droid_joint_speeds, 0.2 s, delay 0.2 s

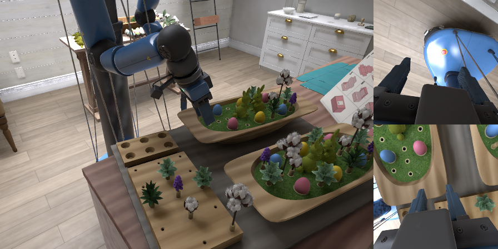R joints 8 11 105 22 -105 -59, 530 -193 971, 20 34 -92, 86 -51 0, 39. L joints 2 -29 92 0 -62 -2, 198 220 682, 0 0 -100, 0 -100 0, 94. Torso joints 755. Base. Camera 825 -700 1339, -47 68 -57, 81 59 2

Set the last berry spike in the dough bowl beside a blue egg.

[0.53, 0.26, -0.51, 0.20, 0.08, -0.51, 0.58, 0.00, 0.00, 0.00, 0.00, 0.00, 0.00, 0.00, 0.000, 0.000, 0.000, 0.00]
